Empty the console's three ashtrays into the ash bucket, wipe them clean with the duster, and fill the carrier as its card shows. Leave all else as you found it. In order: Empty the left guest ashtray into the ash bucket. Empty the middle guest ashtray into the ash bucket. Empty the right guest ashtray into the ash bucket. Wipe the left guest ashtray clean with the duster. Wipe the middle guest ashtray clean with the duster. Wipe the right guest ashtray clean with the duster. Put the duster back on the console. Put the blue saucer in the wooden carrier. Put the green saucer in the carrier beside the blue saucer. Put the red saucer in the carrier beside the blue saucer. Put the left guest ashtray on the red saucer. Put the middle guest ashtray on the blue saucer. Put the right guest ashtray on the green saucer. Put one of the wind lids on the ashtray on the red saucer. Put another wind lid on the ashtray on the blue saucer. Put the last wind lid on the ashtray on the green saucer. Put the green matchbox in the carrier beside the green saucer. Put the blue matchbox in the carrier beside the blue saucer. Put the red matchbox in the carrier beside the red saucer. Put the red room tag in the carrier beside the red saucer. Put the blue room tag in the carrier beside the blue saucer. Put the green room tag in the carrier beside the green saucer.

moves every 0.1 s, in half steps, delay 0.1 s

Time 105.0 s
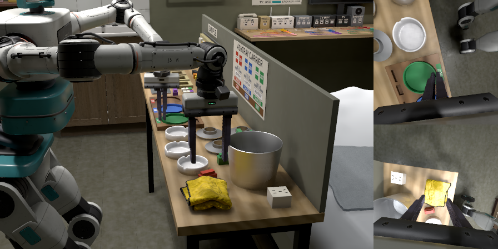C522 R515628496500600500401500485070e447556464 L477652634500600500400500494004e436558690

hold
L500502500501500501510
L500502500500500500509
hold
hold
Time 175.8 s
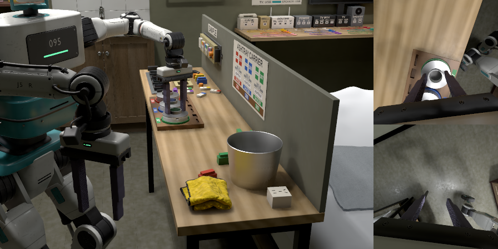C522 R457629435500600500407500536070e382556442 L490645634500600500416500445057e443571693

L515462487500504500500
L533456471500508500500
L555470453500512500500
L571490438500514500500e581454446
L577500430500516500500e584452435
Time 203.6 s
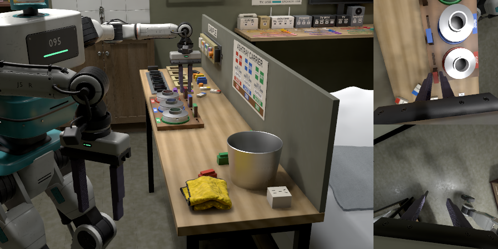C522 R457629435500600500407500536070e382556442 L499646703500600500401500484023e424580698

L500474497500500500509
L505456485
L513448467499500499500
L527464438496500496500
L537488413495500494500e530496494
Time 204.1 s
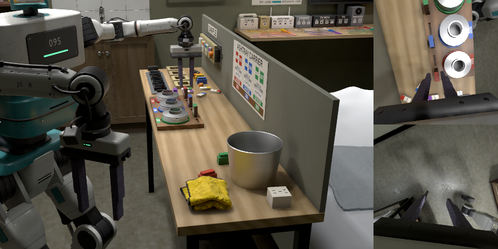C522 R457628435500600500407500536070e382556442 L500637699501600499401501484032e425579698

L540500402493498495500e536496492
L543500399493498495500
L542500400495500494500
L542500400493500493500
L542500400493498493500
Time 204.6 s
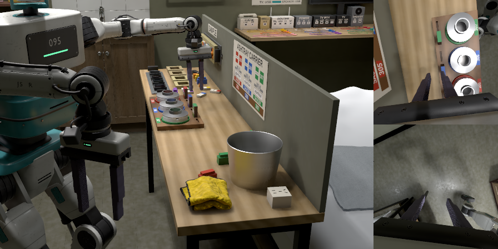C522 R457628435500600500407500536070e383556442 L511636673506600495402505483032e435575696

L542500400493498493500
L542500400492500494500
L542500400492500494500
L542498400493498493500
L542498400493498493500
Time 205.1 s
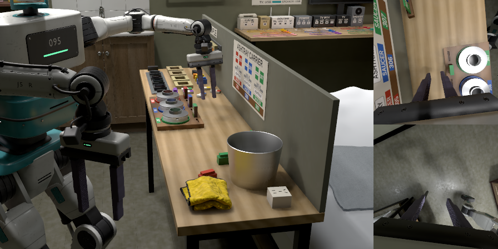C522 R457629435500600500407500536070e383556442 L523636645512599489402510481032e450568690

L542498400493500493500
L543498402493500493500e558472451
L542500403493500493500e557472446
L542498400493498493500e553476442
L540500402495498494500
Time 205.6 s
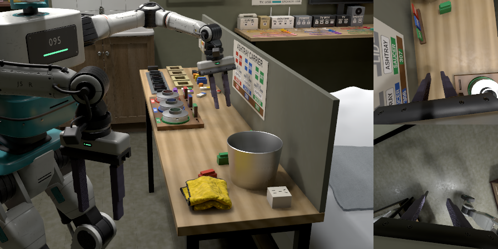C522 R457628435500600500407500536070e383555442 L535636618518597484403515480032e466560677

L543498402493500493500
L542498400493500493500
L542498400493500493500
L542498400493498493500
L540500402493498493500
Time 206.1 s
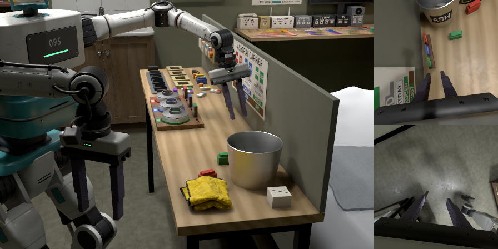C522 R457628435500600500407500536070e382556442 L546635590524595479404519478032e479557657

L542500403495500494500
L543498402493500493500
L539498409493498493500
L534500421495498494500e511508426
L522508447e506506444
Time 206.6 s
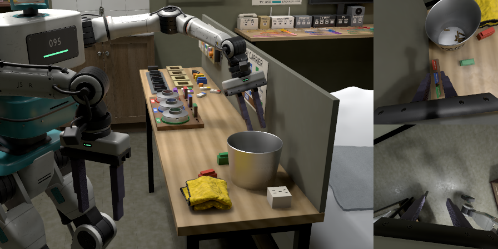C522 R457629435500600500407500536070e382556442 L558635563529592474406523475032e487560634

L513514472
L506510492
L501502499499500499500
hold
hold
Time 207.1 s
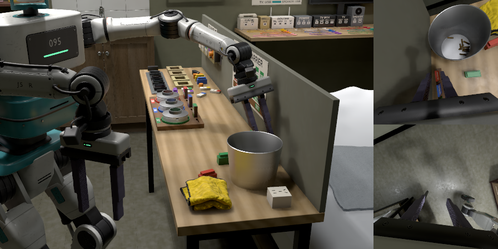C522 R457629435500600500407500536070e382556442 L561637555530591473406524475032e488561625

hold
hold
L500512500
L500524500500502500500
L500536500
L501542499
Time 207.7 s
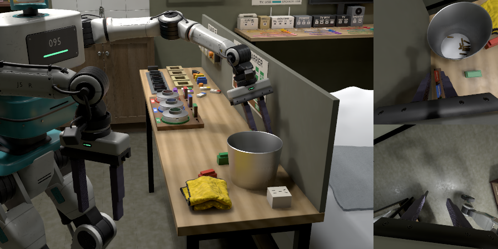C522 R457629435500600500407500536070e382556442 L561640555530591473406524475032e488563625

L500538500
L500528500
L500514500
hold
hold
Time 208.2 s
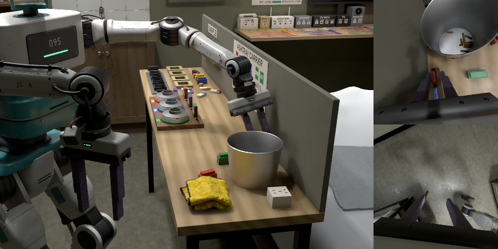C522 R457629435500600500407500536070e382556442 L561648555530591473406524476032e488567624

L500500500500500500495
hold
hold
L499500499
L499500499500500500495
hold
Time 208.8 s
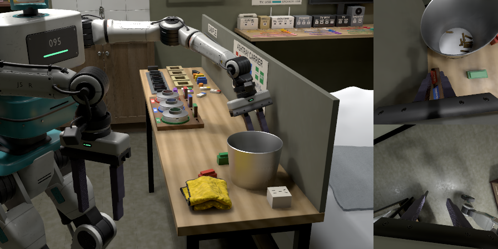C522 R457629435500600500407500536070e382556442 L561648555530591473406524476022e488567624

L500500500500500500495
hold
L500500500500500500495
hold
L500500500500500500497
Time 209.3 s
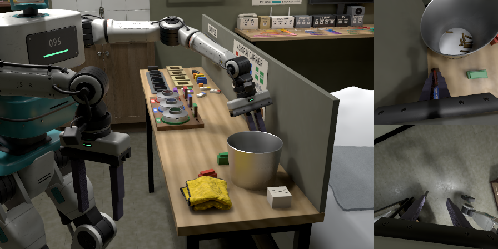C522 R457629435500600500407500536070e382556442 L561648555530591473406524476012e488567624

hold
L500500500500500500497
hold
hold
hold
L500500500500500500497
